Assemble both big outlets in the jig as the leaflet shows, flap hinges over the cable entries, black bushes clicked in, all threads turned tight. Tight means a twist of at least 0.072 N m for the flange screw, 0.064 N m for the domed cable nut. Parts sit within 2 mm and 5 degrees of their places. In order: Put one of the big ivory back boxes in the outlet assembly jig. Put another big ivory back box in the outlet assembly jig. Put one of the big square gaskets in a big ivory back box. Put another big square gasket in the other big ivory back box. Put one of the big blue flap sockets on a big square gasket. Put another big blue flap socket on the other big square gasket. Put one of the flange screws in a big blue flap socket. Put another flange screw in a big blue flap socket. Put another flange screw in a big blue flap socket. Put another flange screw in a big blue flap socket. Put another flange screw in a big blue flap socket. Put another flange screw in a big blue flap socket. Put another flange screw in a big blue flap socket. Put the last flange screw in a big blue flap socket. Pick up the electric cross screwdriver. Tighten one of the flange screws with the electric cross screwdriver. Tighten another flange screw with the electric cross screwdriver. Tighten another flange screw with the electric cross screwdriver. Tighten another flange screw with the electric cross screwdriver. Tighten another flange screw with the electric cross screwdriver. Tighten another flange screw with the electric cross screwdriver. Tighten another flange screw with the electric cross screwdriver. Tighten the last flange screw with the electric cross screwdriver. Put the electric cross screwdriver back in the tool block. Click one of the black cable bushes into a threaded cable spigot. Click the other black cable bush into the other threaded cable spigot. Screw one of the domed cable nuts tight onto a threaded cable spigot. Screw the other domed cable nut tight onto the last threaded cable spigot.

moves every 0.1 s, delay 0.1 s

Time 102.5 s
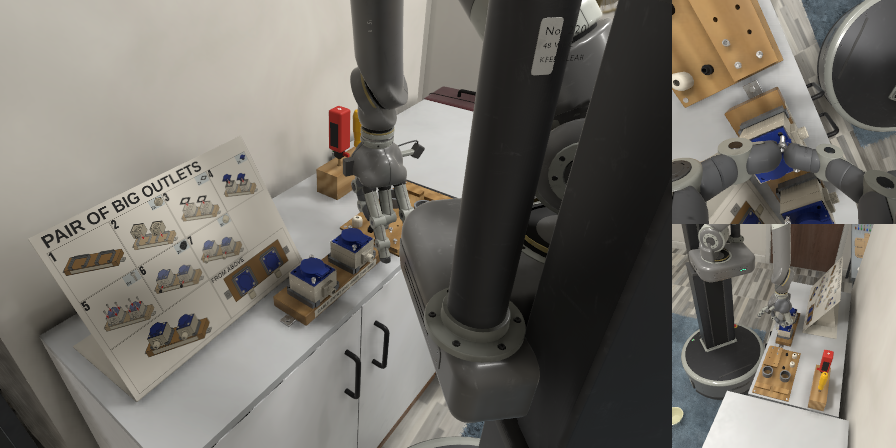C536 R517637442500600501540501408001t500485658i530608670m500510660r470608670e526481392

R458501449i500495503r500495503e469510461
R467511460e468517476
R478517473
R489513486
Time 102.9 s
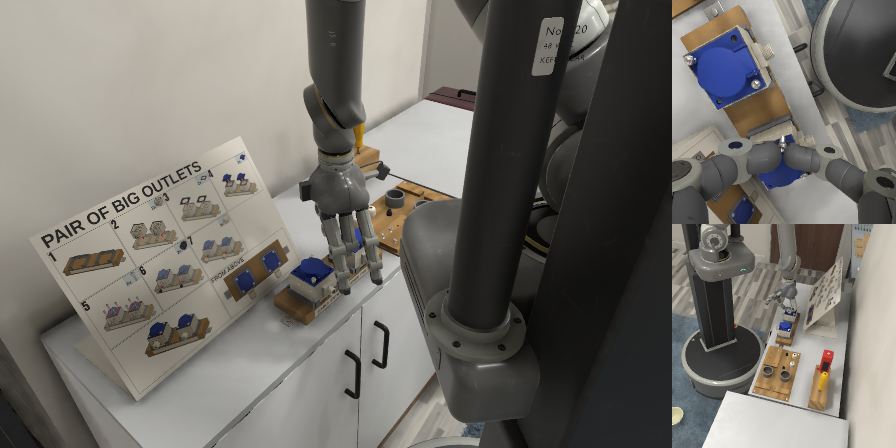C536 R501638423500600501540500408001t500485658i530603673m500510660r470603673e520480375

hold
hold
hold
R500506499
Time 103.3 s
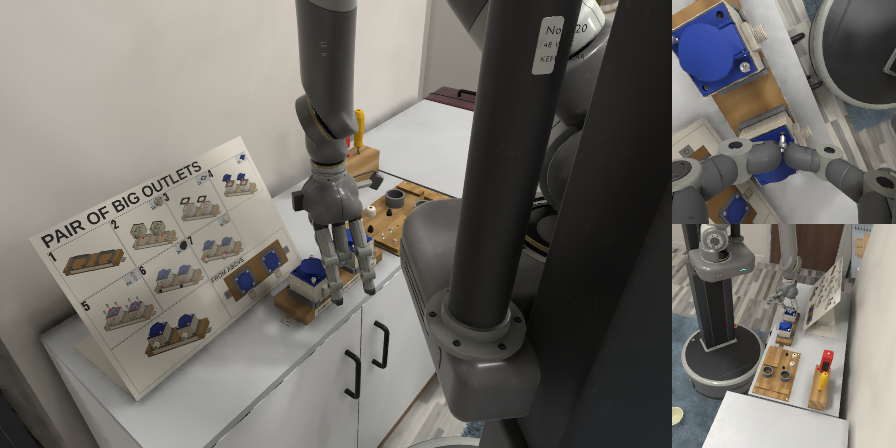C536 R499640421500600500540500408001t500485658i530603673m500510660r470603673e517481375

R499510498
R500510498
R502508499
R502506499
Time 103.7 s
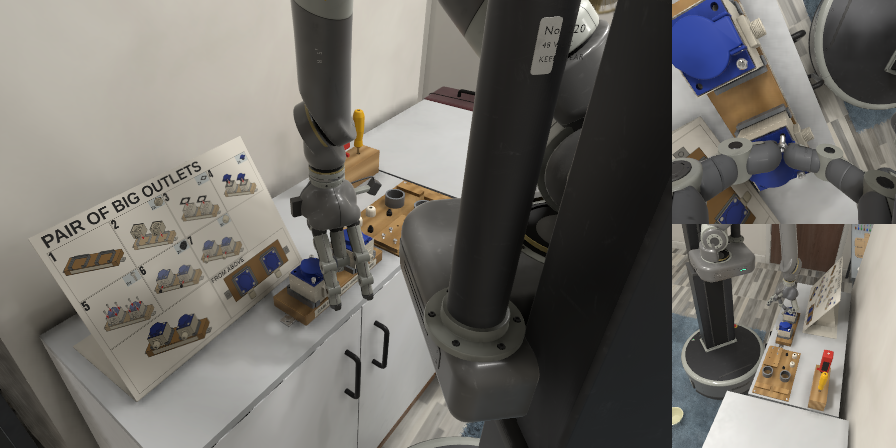C536 R498643421500600500540500408001t500485658i530603673m500510660r470603673e516483376

R502506499
hold
hold
hold
